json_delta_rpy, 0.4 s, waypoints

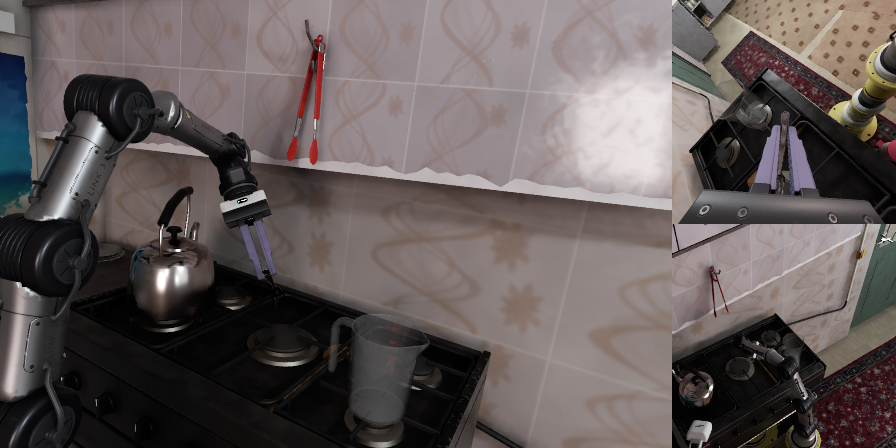R 369 -37 248, -17 -60 -79, -61 69 -39, 10. Camera -205 -470 507, 86 46 -22, 49 -86 11

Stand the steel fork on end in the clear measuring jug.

{"arm": {"position": {"x": 1.9, "y": -102.9, "z": 83.1}, "rotation": {"roll": -22.8, "pitch": 17.5, "yaw": 8.3}, "grip": 0.00}}
